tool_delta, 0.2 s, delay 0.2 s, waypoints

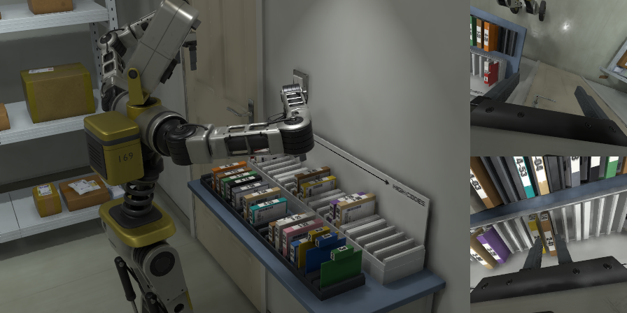R 180 738 1612, 13 99 7, -45 0 89, 25. L -203 544 2041, 0 100 0, -56 0 83, 110. Base. Camera 941, -1 41 91, 100 3 0

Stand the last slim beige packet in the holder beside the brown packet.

R592508525500501500503 L500500501 B501500501
